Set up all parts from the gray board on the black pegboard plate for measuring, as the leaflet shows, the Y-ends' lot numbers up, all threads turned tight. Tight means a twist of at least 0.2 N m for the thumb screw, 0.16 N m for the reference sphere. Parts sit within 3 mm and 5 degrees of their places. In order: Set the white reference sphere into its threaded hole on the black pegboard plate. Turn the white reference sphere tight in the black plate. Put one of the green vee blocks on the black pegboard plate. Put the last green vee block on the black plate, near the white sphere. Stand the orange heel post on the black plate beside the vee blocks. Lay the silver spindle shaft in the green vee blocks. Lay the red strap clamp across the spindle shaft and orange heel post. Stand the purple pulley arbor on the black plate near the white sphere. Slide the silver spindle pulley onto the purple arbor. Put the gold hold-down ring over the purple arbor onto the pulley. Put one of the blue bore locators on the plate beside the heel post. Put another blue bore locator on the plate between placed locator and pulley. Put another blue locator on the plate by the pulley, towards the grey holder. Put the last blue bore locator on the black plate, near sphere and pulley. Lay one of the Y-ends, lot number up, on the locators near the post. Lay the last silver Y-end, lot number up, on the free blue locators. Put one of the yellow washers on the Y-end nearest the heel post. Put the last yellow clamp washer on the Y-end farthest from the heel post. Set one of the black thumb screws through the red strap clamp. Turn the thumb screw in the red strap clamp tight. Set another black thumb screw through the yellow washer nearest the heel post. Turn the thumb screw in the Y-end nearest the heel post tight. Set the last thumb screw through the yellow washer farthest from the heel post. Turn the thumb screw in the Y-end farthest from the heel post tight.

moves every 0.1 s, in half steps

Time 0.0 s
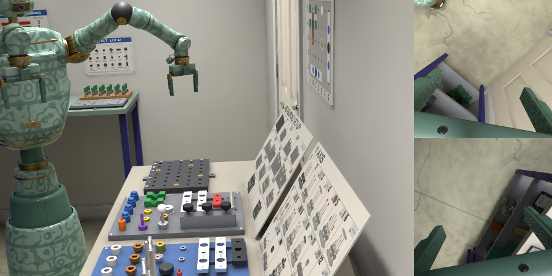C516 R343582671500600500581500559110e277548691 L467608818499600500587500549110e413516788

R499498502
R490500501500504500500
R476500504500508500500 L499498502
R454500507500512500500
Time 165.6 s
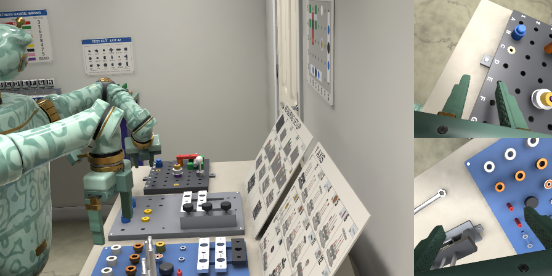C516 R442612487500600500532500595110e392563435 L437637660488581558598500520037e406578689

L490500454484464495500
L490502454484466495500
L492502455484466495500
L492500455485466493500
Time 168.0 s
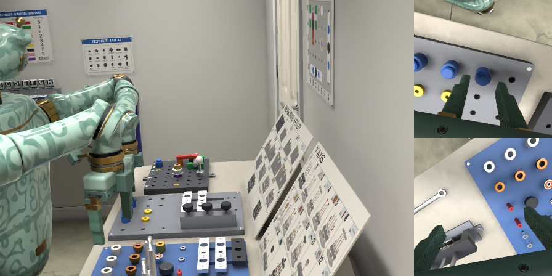C516 R442612487500600500532500595110e392563435 L432642609500600500503500600037e420574679

hold
hold
L502516501
L502534501
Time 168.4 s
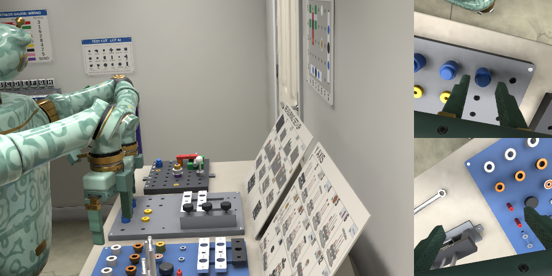C516 R442612487500600500532500595110e392563435 L432644609501600500503500600037e420575679

L500540500
L498534499
L497520501
hold
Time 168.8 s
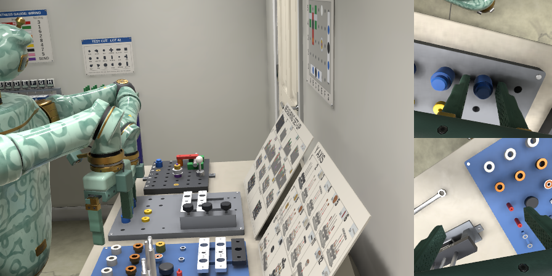C516 R442612487500600500532500595110e392563435 L432650609500600500503500600037e421578678

hold
hold
L500500500500500500463
hold
hold
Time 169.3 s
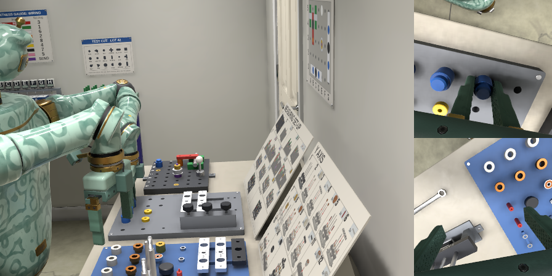C516 R442612487500600500532500595110e392563435 L432650609500600500503500600024e421579678

hold
L500490500
L500476500
L500462500
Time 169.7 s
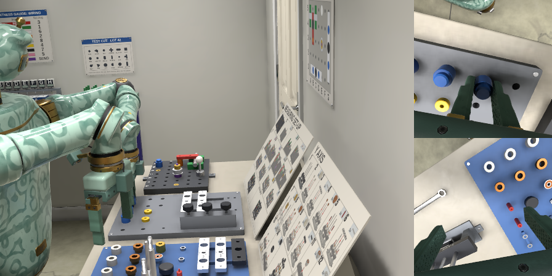C516 R442612487500600500532500595110e392563435 L432647609500600500503500600024e421577679

L499450502
L514454520
L540472550
L556488578
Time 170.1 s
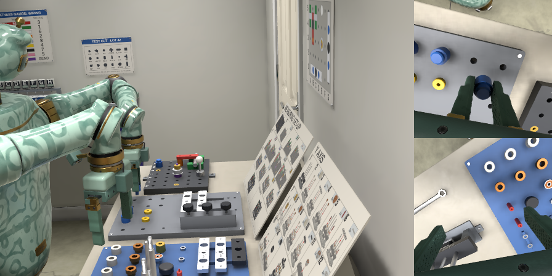C516 R442612487500600500532500595110e392563435 L438639616500600500503500600024e416575683

L556496592
L542500600
L525502606
L511502609501500498500
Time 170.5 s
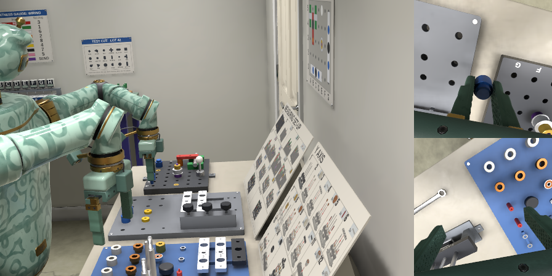C516 R442612487500600500532500595110e392563435 L446639637500600500503500600024e401580691

L503500611
L497500613
L496502612
L495502609
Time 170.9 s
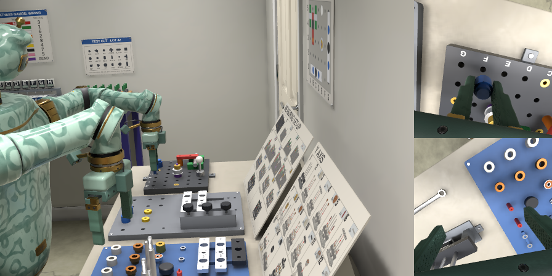C516 R442612487500600500532500595110e392563435 L446639661501600500503500600024e384584696

L495504609
L496512588
L498526555
L498526522e492510498
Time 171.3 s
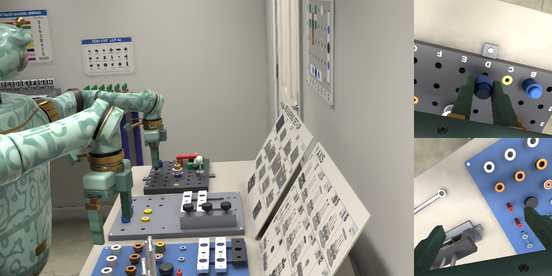C516 R442612487500600500532500595110e392563435 L445643677500600500503500600024e376586697

L499514506
hold
hold
hold
L500504500
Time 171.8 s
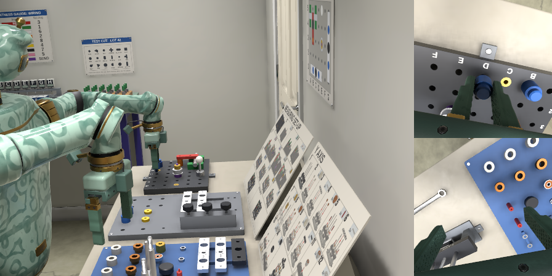C516 R442612487500600500532500595110e392563435 L445644677500600501503499600024e375587697

L500508500
L500508500
L501504498
L500502500
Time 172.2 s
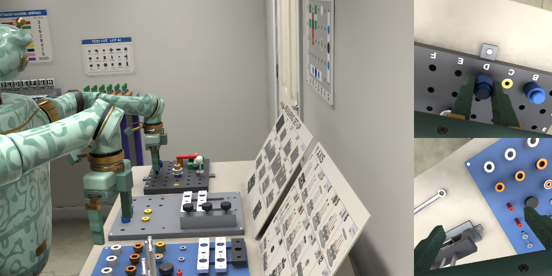C516 R442612487500600500532500595110e392563435 L445646677500600501503499600024e376587697

hold
L497500501
L497500501
L497502501
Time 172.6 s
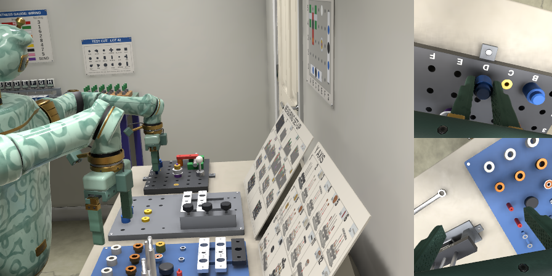C516 R442612487500600500532500595110e392563435 L445646677500600501503499600024e376588697

L500504500
L500510500
L500512500
L498512499
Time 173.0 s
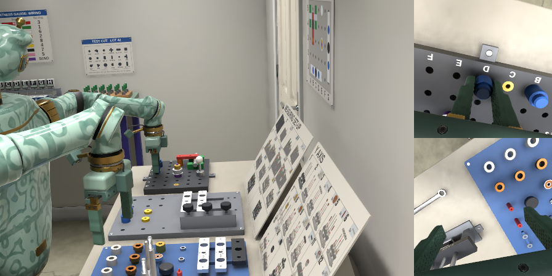C516 R442612487500600500532500595110e392563435 L445648677500600501503499600024e376587697

L498510499
L499506502
hold
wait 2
L500502500500498500513
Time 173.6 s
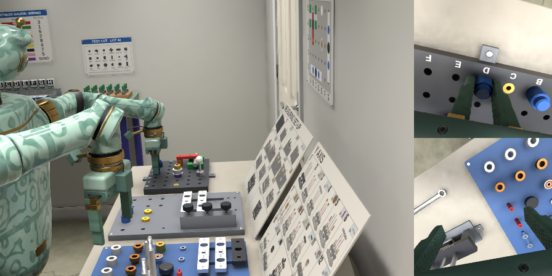C516 R442612487500600500532500595110e392563435 L445649677500600501503499600024e376587697

hold
L500502500500500500500
hold
L498490499
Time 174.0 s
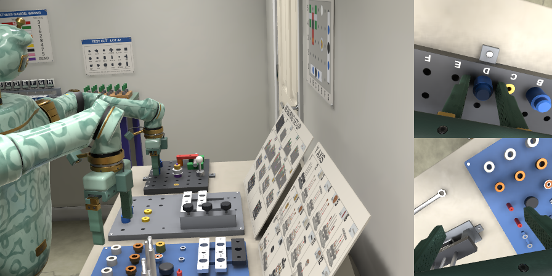C516 R442612487500600500532500595110e392563435 L445649677500600501503499600037e376587697

L498474499
L498456499
L499442497
L495448474
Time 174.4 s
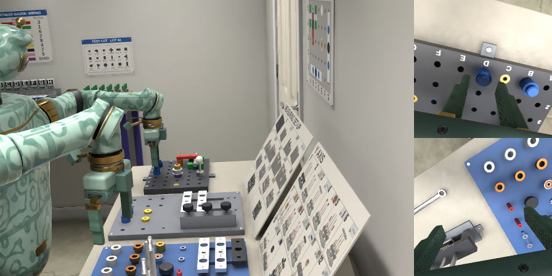C516 R442612487500600500532500595110e392563435 L445639676501600501503499600037e376587697

L489470433
L485490405
L482498394
L481500393
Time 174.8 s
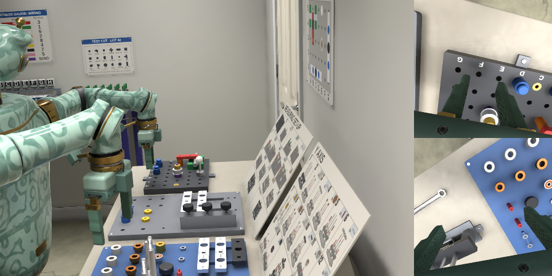C516 R442612487500600500532500595110e392563435 L442637659501600501503499600037e381585697

L481498393
L482498394
L482500394e578478479
L482500391e586470473
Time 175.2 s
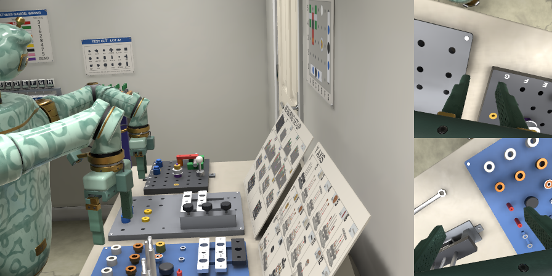C516 R442612487500600500532500595110e392563435 L438637634501600501503499600037e395582694

L482498391
L482498394
L483498392
L482500394
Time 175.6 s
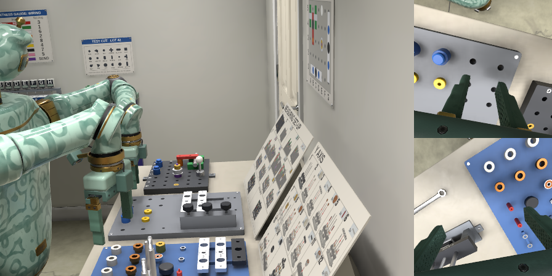C516 R442612487500600500532500595110e392563435 L435637611501600501503499600037e415575683

L481502395
L486512415
L493524449
L496526479
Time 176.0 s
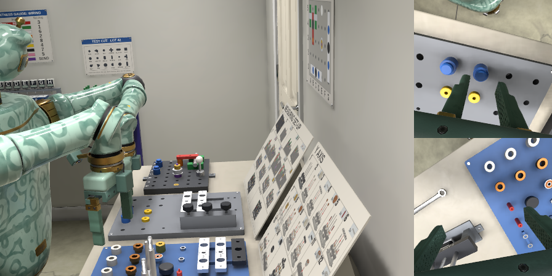C516 R442612487500600500532500595110e392563435 L432639597501600501503499600037e431572668

L497514493
hold
hold
hold
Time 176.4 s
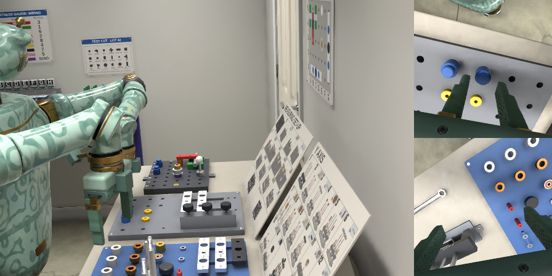C516 R442612487500600500532500595110e392563435 L432641596501600500503500600037e432574667

L500508500
L500520500
L498530499
L498534499
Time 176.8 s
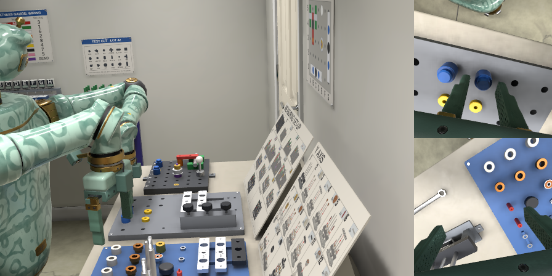C516 R442612487500600500532500595110e392563435 L432646596500600500503500600037e432576667

L499530502
L499520502
L498510499
hold
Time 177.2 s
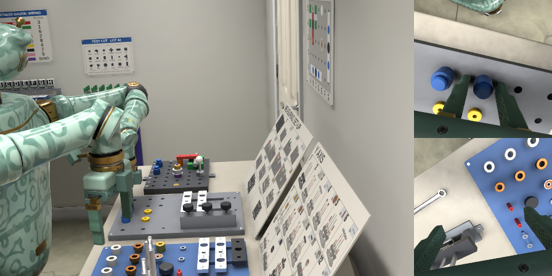C516 R442612487500600500532500595110e392563435 L432650596501600500503500600037e433579666

hold
L499498502500500500463
hold
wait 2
L500496500
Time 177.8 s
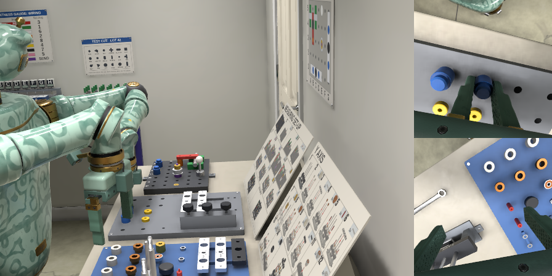C516 R442612487500600500532500595110e392563435 L432650596501600500503500600024e433579666

L500486500
L500472500
L500456500
L503450507
